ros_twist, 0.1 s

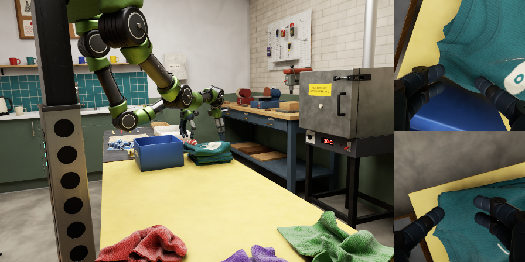R 706 137 936, 17 -4 -99, -40 -91 -3, 36, tips 0 -27 146, 12 26 146, -12 26 147. L 534 198 931, 0 0 -100, 15 -99 0, 36, tips 0 27 145, 12 -26 147, -12 -26 147. Base. Camera -231 -1195 1227, 50 85 -17, 86 -51 -4

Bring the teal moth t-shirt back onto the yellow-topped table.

right_twist: {linear: {x: -0.004, y: 0.004, z: -0.031}, angular: {x: -0.01, y: 0.01, z: 0.04}}
right_gripper: {position: 0.036}
right_thumb: {thumb_x: 0.000, thumb_y: 0.000, thumb_z: 0.000}
right_index: {index_x: 0.000, index_y: 0.000, index_z: 0.000}
right_middle: {middle_x: 0.000, middle_y: 0.000, middle_z: 0.000}
left_twist: {linear: {x: -0.004, y: -0.001, z: -0.029}, angular: {x: 0.00, y: 0.00, z: 0.00}}
left_gripper: {position: 0.036}
left_thumb: {thumb_x: 0.000, thumb_y: 0.000, thumb_z: 0.000}
left_index: {index_x: 0.000, index_y: 0.000, index_z: 0.000}
left_middle: {middle_x: 0.000, middle_y: 0.000, middle_z: 0.000}
cmd_vel: {linear: {x: 0.000, y: 0.000}, angular: {z: 0.00}}
